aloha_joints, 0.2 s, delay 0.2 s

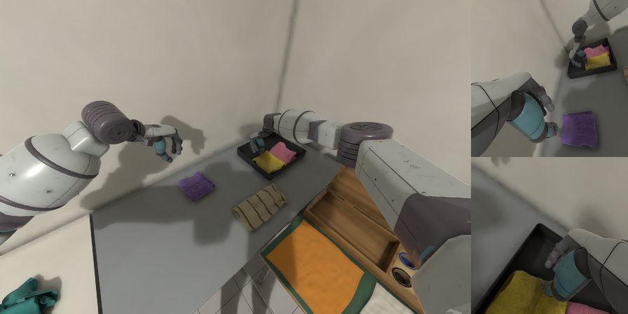R joints 91 32 -97 49 96 -48 -14, 904 -294 857, -19 -11 -98, 86 46 -22, 30, tips 21 33 153, 30 83 155, 6 83 154. L joints 64 49 -42 121 55 -76 25, 659 148 1106, 8 -4 -100, -86 50 -9, 24, tips 21 -36 153, 30 -81 155, 6 -81 154. Torso joints 531. Base. Head -10 42. Camera 158 -14 1514, 73 -13 -67, -17 -98 0
[1.110, 0.851, -0.733, 2.104, 0.961, -1.328, 0.431, 0.21, 0.021, -0.036, 0.153, 0.030, -0.081, 0.155, 0.006, -0.081, 0.154, 1.594, 0.555, -1.696, 0.848, 1.682, -0.833, -0.239, 0.26, 0.021, 0.033, 0.153, 0.030, 0.083, 0.155, 0.006, 0.083, 0.154, 0.531, 0.000, 0.000, 0.000, -0.175, 0.735]

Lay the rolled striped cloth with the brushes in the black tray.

[1.112, 0.850, -0.733, 2.105, 0.961, -1.330, 0.431, 0.20, 0.022, -0.035, 0.153, 0.030, -0.080, 0.155, 0.006, -0.080, 0.154, 1.632, 0.641, -1.703, 0.999, 1.663, -0.746, -0.173, 0.25, 0.021, 0.033, 0.153, 0.030, 0.083, 0.155, 0.006, 0.083, 0.154, 0.531, 0.000, 0.000, 0.000, -0.176, 0.735]
